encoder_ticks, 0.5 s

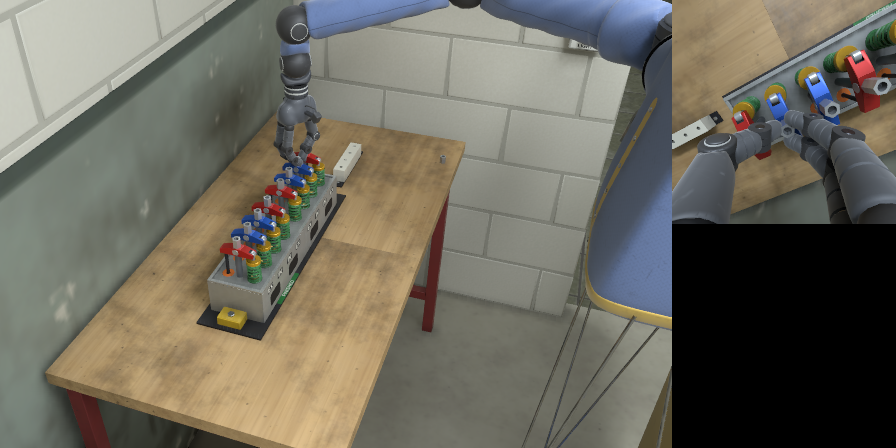R joints 90 34 -100 73 -80 3 67, 915 -298 204, 0 1 -100, 48 88 0, 1, tips 0 -13 176, 15 9 177, -15 11 178. Torso joints 897. Base. Camera 251 1156 1162, 29 -75 -60, -93 -36 0
3070,2440,906,2879,1141,2081,2816,1,0,-13,176,15,9,177,-15,11,178,897,0,0,2048

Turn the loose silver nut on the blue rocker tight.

3056,2443,940,2877,1121,2063,3142,0,0,7,166,15,-6,169,-15,-7,169,894,0,0,2048
